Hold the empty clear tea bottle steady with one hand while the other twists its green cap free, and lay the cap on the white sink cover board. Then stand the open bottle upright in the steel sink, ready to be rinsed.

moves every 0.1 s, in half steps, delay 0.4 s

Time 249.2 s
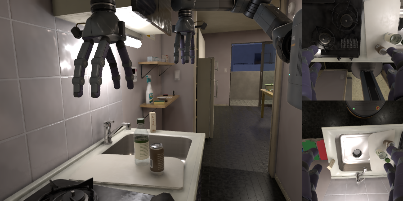C509 R542493474500600500467500406151t522413676i522587676m478587676r478413676e640426514 L475513374500600500533500594151t522588676i522412676m478412676r478588676e537464290

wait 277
Le497512499
Le494524501
Le492530501
Le492532501
Le494530501
Le493530503
Le495528502
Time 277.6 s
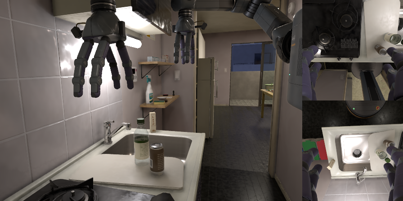C509 R542493474500600500467500406151t522413676i522587676m478587676r478413676e640426514 L475513374500600500533500594151t522588676i522412676m478412676r478588676e536466290

Le493528505
Le492528508
Le492532508
hold
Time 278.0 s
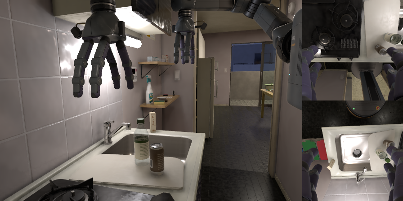C509 R542493474500600500467500406151t522413676i522587676m478587676r478413676e640426515 L475513374500600500533500594151t522588676i522412676m478412676r478588676e534475291

hold
hold
hold
R500508500t500503500i500497500m500497500r500503500 L502504504500504500500t500497500i500503500m500503500r500496500
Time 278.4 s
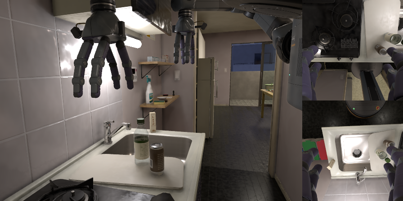C509 R542493474500600500467500406151t522413676i522587676m478587676r478413676e640426515 L475513374500600500533500594151t522588676i522412676m478412676r478588676e533480292

R500522500t500512500i500489500m500489500r500511500 L503512507500508500500t500488500i500512500m500512500r500488500
R500544500i500488500m500488500r500512500 L504524514500514500500t500488500i500512500m500512500r500488500
R498562501t500510500i500489500m500489500r500511500 L505536522497522499500t500490500i500511500m500511500r500489500
R499580503t500506500i500489500m500489500r500511500e488520512 L506546528497528499500t500494500i500511500m500511500r500489500
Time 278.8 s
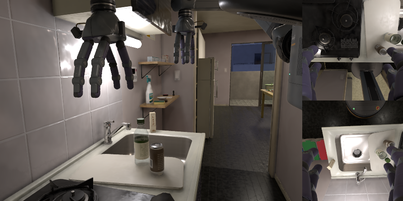C509 R542494474500600500467500406151t522413676i522587676m478587676r478413676e640426515 L475513374500600500533500594151t522588676i522412676m478412676r478588676e533480292

R499592503t500505500i500489500m500489500r500511500e484524514 L507550532500530500500t500495500i500511500m500511500r500489500
R498596501t500505500e480520513 L510552533500532500500t500495500i500511500m500511500r500489500
R498596501t500506500i500496500m500496500r500504500e479518512 L510550533498534501500t500493500i500511500m500511500r500489500
R498594501498496505500t500501500i500499500m500499500r500501500e484522514 L507542532498532501500t500492500i500511500m500511500r500489500
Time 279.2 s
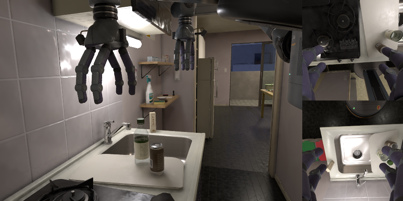C509 R542503474500600500467500406131t522425676i522575676m478575676r478425676e639427516 L476518377500600499543500590131t522575676i522425676m478425676r478575676e532482293

R499592503499492512500t500504500i500488500m500488500r500512500e495526518 L508536534499532498500t500492500i500511500m500511500r500489500
R498576505497488519500t500500499i500499500m500499500r500501500e513532525 L510528533499534498500t500492500i500511500m500511500r500488500
R498558505496484526500t500504500i500495500m500495500r500505500e533540531 L510524533498534501500t500491500i500512500m500512500r500488500
R500542504497480528500i500505500m500505500r500495500 L510518533498532501500t500491500i500512500m500512500r500488500
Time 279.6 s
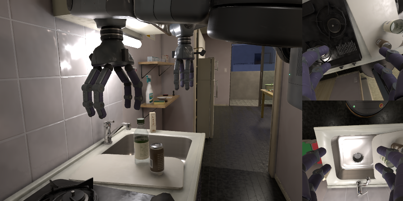C509 R541524474500600500467500406114t522432676i522565676m478565676r478435676e634431518 L478529384500600498564502577111t522568676i522438676m478438676r478562676e530485297

R500534504497480528500 L510516533500532500500t500491500i500512500m500512500r500488500
R496530506495482528500t500501500 L507514532500532500500t500491500i500512500m500512500r500489500
R496528506495482528500 L507510532500532500500t500489500i500505500m500505500r500495500
R498526505497480528500 L508506534497532499500t500488500i500505500m500505500r500496500
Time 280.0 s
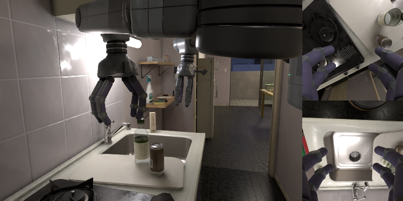C509 R540542475485599497478494403106t522435676i522560676m478560676r478440676e639441525 L480537393500600496584502555084t522556676i522453676m478453676r478546676e527488303

R498524505497480528500 L510504533497534499500t500488500
R496522506496482526500 L510502533500534500500t500497499i500508498m500508498r500492498
R498520505496482526500e567608514 L507502532500532500500t500491497i500518495m500518495r500482495
R497516503498486521500e566626510 L506500524498526501500t500497500i500499500m500499500r500501500
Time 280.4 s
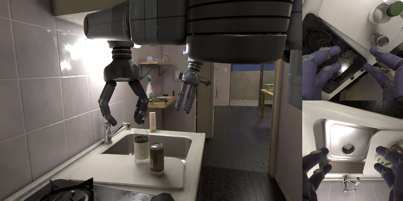C509 R539549476465593490495487401107t522436676i522563676m478563676r478437676e651454531 L482540400499600496595502532061t522544676i522464676m478464676r478536676e525488308

R497512499498488516500e554628498 L506500519498520501500i500495501m500495501r500505501
R498512501498490514500e548630485 L504498518500516500500
R498512501498490516500e549632472 L504500518500518500500r500504501
R497516503498486521500e552620459 L506500524500526500500
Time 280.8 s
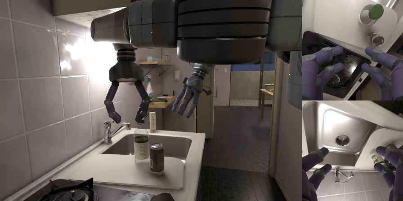C509 R538553477451585482511485402107t522436676i522563676m478563676r478437676e662470534 L483540406499600495599502510045t522536675i522472675m478472675r478529675e524488312

R496518506495482524500 L509500531499530498500
R497518508496482526500 L510500533497532499500
R495520509497482528500 L508502534498534501500
R494520507497482528500 L507500532500534500500
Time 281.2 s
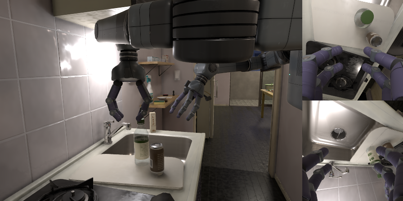C509 R536556477441577475523486404107t522436676i522563676m478563676r478437676e676506529 L484541411498600494600502492047t522533676i522467675m478467675r478533676e523488317

R496518506496482526500 L509500531499532498500
R495518504495480528500 L510500533498532501500
R493518505495482528500 L507500532498532501500
R495516504497484523500 L508500527500528500500
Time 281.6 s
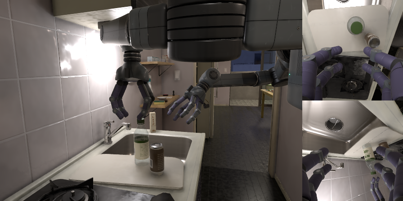C509 R535560478432563463539489409107t522436676i522563676m478563676r478437676e685521519 L486541419496600494594501467047t522533676i522467675m478467675r478534676e521487323

R496514502497486519500 L505500522500522500500
R496508502499492513500 L504502514500514500500
R498504501499496507500 L501500508500508500500
hold
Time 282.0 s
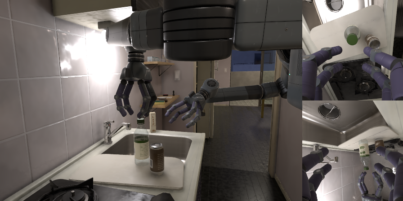C509 R534563479427547451553496416107t522436676i522563676m478563676r478437676e688534508 L488541426495600493583500445047t522533676i522467675m478467675r478534676e520487329

R500500500501500502500 L500500500
L499500498500500500500
hold
hold
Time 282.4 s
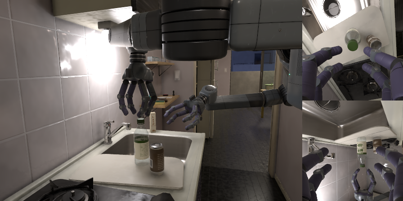C509 R533565479426541446559499419107t522436676i522563676m478563676r478437676e687539504 L489541429495600494578500437047t522533676i522467675m478467675r478534676e520486331

hold
hold
L502500499
hold
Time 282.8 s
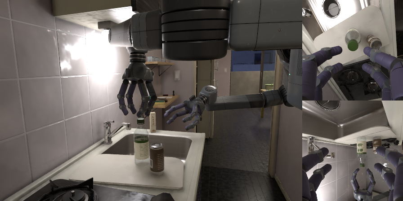C509 R533565479426540446559500419107t522436676i522563676m478563676r478437676e688539503 L489541428495600494577500437047t522533676i522467675m478467675r478534676e520486331

hold
hold
hold
hold
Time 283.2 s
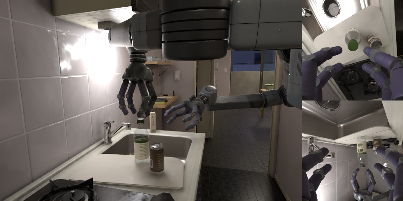C509 R533565479426540446559500419107t522436676i522563676m478563676r478437676e688539503 L489541428495600494577500437047t522533676i522467675m478467675r478534676e520486331

L500508500t500498500i500501501m500501501r500498500
L497516499t500495500i500504501m500504501r500495500
L497528499
L499534498t500497499i500505499m500505499r500496499
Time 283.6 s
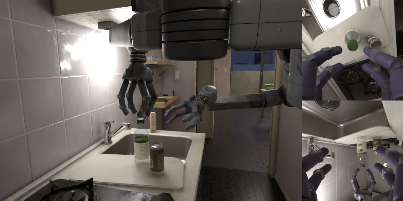C509 R533565479426540446559500419107t522436676i522563676m478563676r478437676e688539503 L489541428495600494577500437047t522533676i522467675m478467675r478534676e520486331

L499528498t500491497i500514496m500514496r500487496
L499516498t500499500i500501500m500501500r500499500
Lt500501501
hold
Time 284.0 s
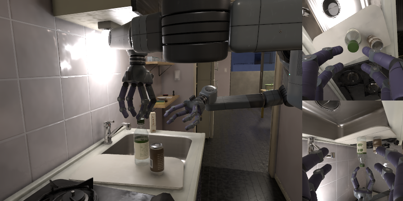C509 R533565479426540446559500419107t522436676i522563676m478563676r478437676e688539503 L489546428495600493578500437039t522529676i522470676m478470676r478529676e520489331

L500500500
Li500499500m500499500
hold
hold
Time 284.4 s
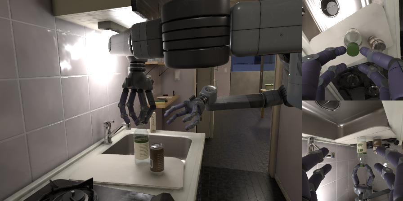C509 R533565479426540446559500419107t522436676i522563676m478563676r478437676e688539503 L488549428495600494577500437032t522526675i522475675m478475675r478525675e521489330

Lt500492500i500508500m500508500r500493500
Lt500488500i500512500m500512500r500489500
Lt500488500i500512500m500512500r500488500
Lt500498499i500504499m500503499r500497499
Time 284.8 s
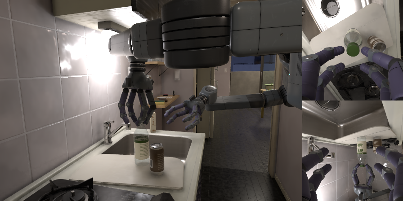C509 R533565479426540446559500419107t522436676i522563676m478563676r478437676e688539503 L488549428495600494577500437036t522528676i522472676m478472676r478528676e521490330

Lt500495497i500511495m500506497r500494497
Lt500490494i500518491m500511493r500489494
L500498500t500488494i500518492m500513494r500488494
L500492500t500485495i500518493m500511496r500489496
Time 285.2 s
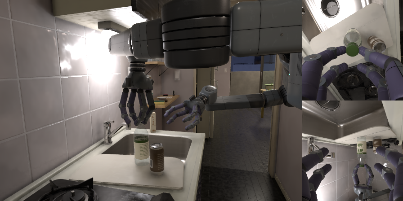C509 R533565479426540446559500419107t522436676i522563676m478563676r478437676e688539503 L488549428495600494577500437024t522520677i522477678m478483676r478518676e521489330

L500484500i500518494
L500478500r500495499
L500476500
L500482500
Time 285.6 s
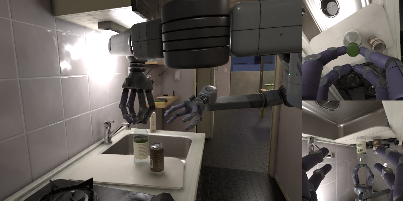C509 R533565479426540446559500419107t522436676i522563676m478563676r478437676e688539503 L488549428495600494577500437022t522521675i522480675m478492670r478509670e521489330

L502488499
hold
hold
hold
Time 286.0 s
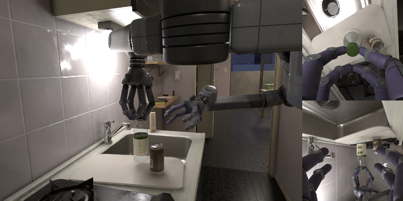C509 R533565479426540446559500419107t522436676i522563676m478563676r478437676e688539503 L488545428495600494578500437022t522520676i522479676m478493671r478508671e520488331

hold
L500500500
hold
L500500500
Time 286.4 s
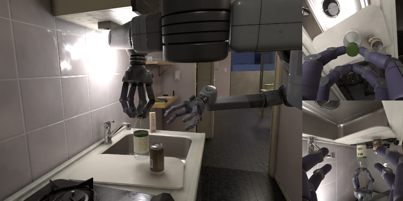C509 R533565479426540446559500419107t522436676i522563676m478563676r478437676e688539503 L489543428495600494577500437022t522520676i522478676m478493671r478508671e520487330

hold
hold
hold
hold
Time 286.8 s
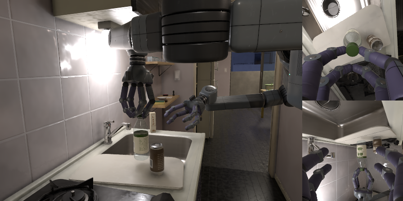C509 R533565479426540446559500419107t522436676i522563676m478563676r478437676e688539503 L489543428495600494578500437022t522520676i522478676m478493671r478508671e520487331

hold
hold
hold
hold
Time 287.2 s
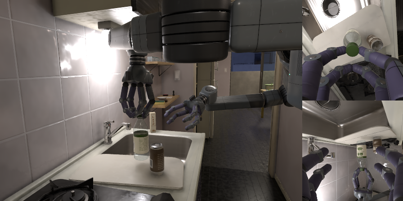C509 R533565479426540446559500419107t522436676i522563676m478563676r478437676e688539503 L489543428495600494578500437022t522520676i522478676m478493671r478508671e520487331

hold
hold
hold
hold
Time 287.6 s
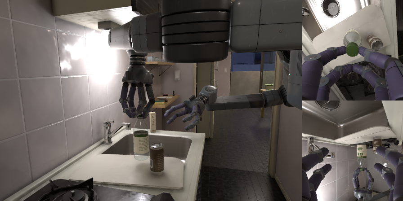C509 R533565479426540446559500419107t522436676i522563676m478563676r478437676e688539503 L489543428495600494577500437022t522520676i522478676m478493671r478508671e520487331

hold
hold
hold
hold
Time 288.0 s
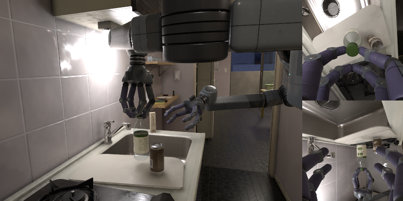C509 R533565479426540446559500419107t522436676i522563676m478563676r478437676e688539503 L489543428495600494577500437022t522520676i522478676m478493671r478508671e520487331

hold
hold
hold
hold
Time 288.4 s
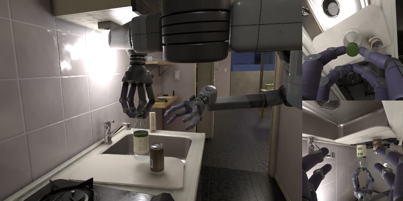C509 R533565479426540446559500419107t522436676i522563676m478563676r478437676e688539503 L489543428495600494577500437022t522520676i522478676m478493671r478508671e520487331

hold
hold
hold
hold
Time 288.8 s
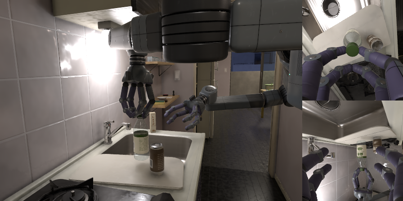C509 R533565479426540446559500419107t522436676i522563676m478563676r478437676e688539503 L489543428495600494577500437022t522520676i522478676m478493671r478508671e520487331

hold
hold
hold
hold
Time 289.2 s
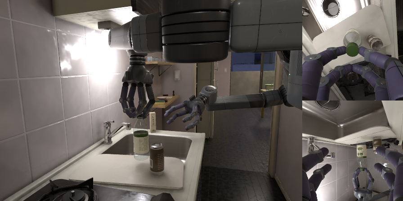C509 R533565479426540446559500419107t522436676i522563676m478563676r478437676e688539503 L489543428495600494577500437022t522520676i522478676m478493671r478508671e520487331

hold
hold
hold
hold
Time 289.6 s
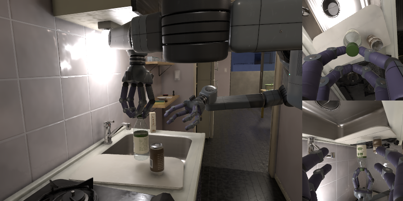C509 R533565479426540446559500419107t522436676i522563676m478563676r478437676e688539503 L489543428495600494577500437022t522520676i522478676m478493671r478508671e520487331

hold
hold
Rt500508500i500496500m500496500r500504500 L506500508500502500500
Rt500514500i500489500m500489500r500511500 L514500522500504500500
